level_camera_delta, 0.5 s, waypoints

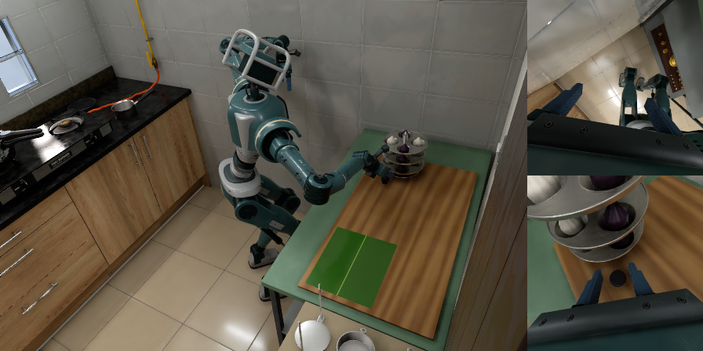R 386 1075 1323, 58 70 41, 58 0 -82, 46. L 4 876 1861, 0 100 0, 28 0 -96, 110. Base. Camera 1143, -7 61 79, 99 12 0

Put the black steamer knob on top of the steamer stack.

R500535501 L500500500 B500500500
